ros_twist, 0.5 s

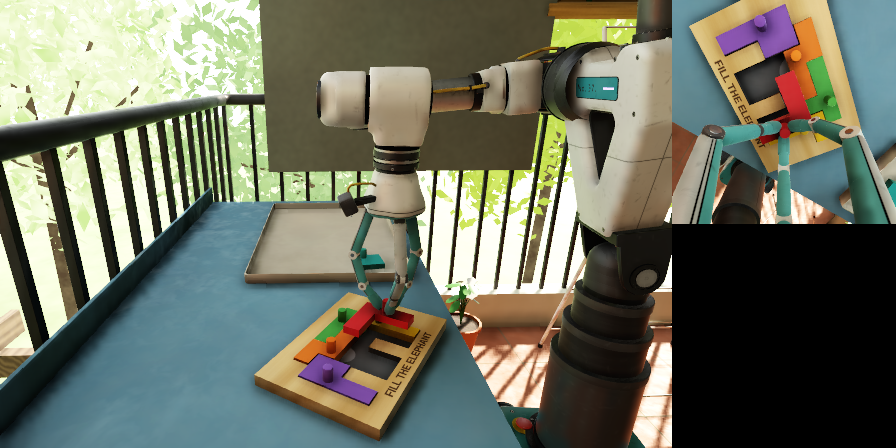R 419 145 71, 1 -1 -100, 18 -98 2, 9, tips 0 -10 199, 10 6 199, -9 5 199. Base. Camera 465 691 386, 5 -94 -33, -100 -5 0

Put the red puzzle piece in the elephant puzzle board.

twist: {linear: {x: -0.002, y: 0.000, z: -0.019}, angular: {x: 0.00, y: 0.00, z: 0.00}}
gripper: {position: 0.000}
thumb: {thumb_x: 0.000, thumb_y: 0.000, thumb_z: 0.000}
index: {index_x: 0.000, index_y: 0.000, index_z: 0.000}
middle: {middle_x: 0.000, middle_y: 0.000, middle_z: 0.000}
cmd_vel: {linear: {x: 0.000, y: 0.000}, angular: {z: 0.000}}
